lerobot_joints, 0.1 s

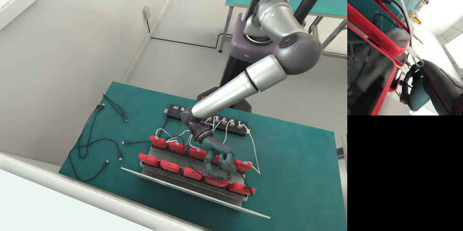R joints -5 75 -44 83 -36 -104 -44, 715 -57 210, 99 14 5, -14 99 0, 1, tips 16 34 107, 18 57 110, 6 45 63, -10 43 56, -22 41 51. Torso joints 744. Base. Camera 790 -157 754, -42 -18 -89, -29 96 -6
{"j1.pos": -5.3, "j2.pos": 75.3, "j3.pos": -43.8, "j4.pos": 83.0, "j5.pos": -35.8, "j6.pos": -103.6, "j7.pos": -43.8, "grip.pos": 1, "thumb_x.pos": 15.8, "thumb_y.pos": 34.4, "thumb_z.pos": 106.5, "index_x.pos": 18.2, "index_y.pos": 56.8, "index_z.pos": 109.7, "middle_x.pos": 6.3, "middle_y.pos": 44.6, "middle_z.pos": 62.9, "ring_x.pos": -10.2, "ring_y.pos": 42.6, "ring_z.pos": 56.1, "little_x.pos": -21.8, "little_y.pos": 41.4, "little_z.pos": 51.2, "t1.pos": 744.5, "forward.pos": 0.0, "left.pos": 0.0, "turn_left.pos": 0.0}

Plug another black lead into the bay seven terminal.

{"j1.pos": -5.0, "j2.pos": 75.3, "j3.pos": -41.1, "j4.pos": 84.5, "j5.pos": -32.5, "j6.pos": -103.3, "j7.pos": -44.8, "grip.pos": 0, "thumb_x.pos": 19.6, "thumb_y.pos": 52.5, "thumb_z.pos": 95.0, "index_x.pos": 22.4, "index_y.pos": 37.1, "index_z.pos": 95.3, "middle_x.pos": 6.3, "middle_y.pos": 44.4, "middle_z.pos": 63.2, "ring_x.pos": -10.4, "ring_y.pos": 42.9, "ring_z.pos": 56.0, "little_x.pos": -21.4, "little_y.pos": 41.4, "little_z.pos": 51.0, "t1.pos": 744.3, "forward.pos": 0.0, "left.pos": 0.0, "turn_left.pos": 0.0}
